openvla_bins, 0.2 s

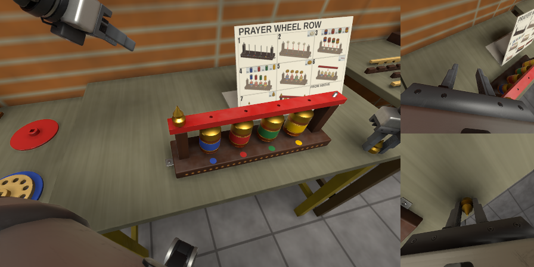R 492 39 490, 0 66 75, 96 21 -19, 26. L -172 -198 373, 36 1 93, 86 39 -34, 42. Base. Head 22 49. Camera 1167, 0 -66 -75

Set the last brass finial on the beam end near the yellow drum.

128 123 122 128 128 128 45 128 128 128 128 128 128 98 128 128 128 128 128
